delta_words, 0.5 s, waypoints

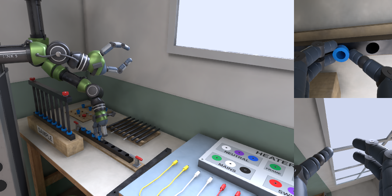R -73 118 803, 91 -25 34, -24 -97 -9, 30, tips 0 -24 146, 12 23 147, -12 23 147. L -221 567 967, -7 100 5, 60 8 -79, 17, tips 0 17 144, 12 -17 146, -12 -18 146. Base. Camera 619, 1 34 94, 100 -3 0

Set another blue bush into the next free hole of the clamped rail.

R right 0t500500500i500500500m500500500 L down 1 tipaway 0 open 7t500504500i500497499m500497499
